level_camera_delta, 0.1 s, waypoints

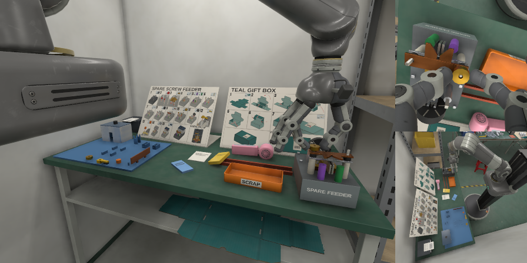R 301 175 499, 0 100 0, -99 0 15, 22, tips 0 -24 176, 30 95 176, 0 22 178, -30 95 176. Base. Camera 1130, 0 27 96, 100 1 0

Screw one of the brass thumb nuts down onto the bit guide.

R500501500500459500505t500498500i500501499m500502500r500500500 B500500500
